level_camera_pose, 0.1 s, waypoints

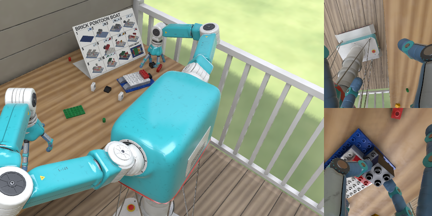R 52 1036 1467, -8 100 -4, 57 1 -82, 25, tips 0 -19 122, 80 0 120, 0 19 122, -80 0 120. L -337 833 652, 0 100 0, -100 0 1, 73, tips 0 43 123, 94 0 111, 0 -43 123, -93 0 111. Base. Camera 1134, 7 68 73, 99 -10 0
R513759617492600496557501418025t500500500i500500500m500500500r500500500 L416708413500600500400500501073t500500500i500500500m500500500r500500500 B500500500

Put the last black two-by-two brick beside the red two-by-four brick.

R510761614492600496555501416010t500525484m500464473 L416708413500600499400500501073t500499500i503500498m500500499r498500498
